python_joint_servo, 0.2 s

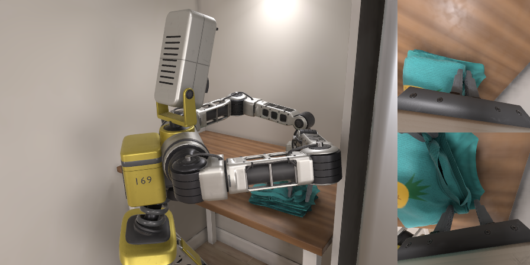R joints 94 12 -99 86 -81 79 -160, 433 15 862, -6 7 -100, 78 -61 -9, 48. L joints 96 30 -101 85 96 -83 -74, 500 134 877, 0 0 -100, 79 -61 0, 7. Torso joints 338. Base. Camera -19 -893 1424, 13 94 -31, 99 -15 -6
right.servo_j([1.644, 0.216, -1.736, 1.503, -1.406, 1.376, -2.787])
right.gripper.move(0.048)
left.servo_j([1.683, 0.525, -1.757, 1.485, 1.682, -1.449, -1.287])
left.gripper.move(0.007)
torso.move(0.338)
base.move(0.000, 0.000, 0.000)

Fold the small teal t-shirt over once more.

right.servo_j([1.653, 0.215, -1.739, 1.513, -1.418, 1.377, -2.775])
left.servo_j([1.688, 0.525, -1.754, 1.485, 1.685, -1.455, -1.286])
